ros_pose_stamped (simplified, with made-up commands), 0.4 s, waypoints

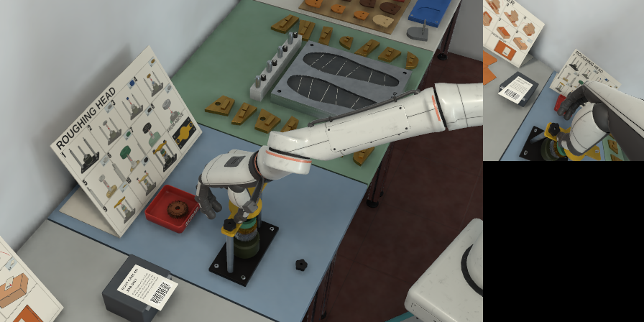R 554 382 206, 1 0 -100, 98 19 1, 36, tips 11 39 175, 33 96 178, 9 96 178, -14 57 93, -31 56 84. Base. Camera -93 1006 1350, 47 -49 -73, -72 -69 0
pose: {position: {x: 0.5539, y: 0.3823, z: 0.2057}, orientation: {x: 0.636, y: 0.772, z: 0.001, w: 0.002}}
gripper: {position: 0.0355}
thumb: {thumb_x: 0.0107, thumb_y: 0.0392, thumb_z: 0.1751}
index: {index_x: 0.0335, index_y: 0.0958, index_z: 0.1781}
middle: {middle_x: 0.0087, middle_y: 0.0962, middle_z: 0.1780}
ring: {ring_x: -0.0142, ring_y: 0.0573, ring_z: 0.0935}
little: {little_x: -0.0307, little_y: 0.0556, little_z: 0.0844}
base: {forward: 0.0000, left: 0.0000, turn_left: 0.000}

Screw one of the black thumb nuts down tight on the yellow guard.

pose: {position: {x: 0.5367, y: 0.3862, z: 0.2037}, orientation: {x: 0.636, y: 0.771, z: 0.000, w: 0.001}}
gripper: {position: 0.0370}
thumb: {thumb_x: 0.0226, thumb_y: 0.0363, thumb_z: 0.1774}
index: {index_x: 0.0335, index_y: 0.0938, index_z: 0.1781}
middle: {middle_x: 0.0087, middle_y: 0.0942, middle_z: 0.1780}
ring: {ring_x: -0.0142, ring_y: 0.0574, ring_z: 0.0936}
little: {little_x: -0.0301, little_y: 0.0556, little_z: 0.0842}
base: {forward: -0.0002, left: 0.0001, turn_left: 0.001}
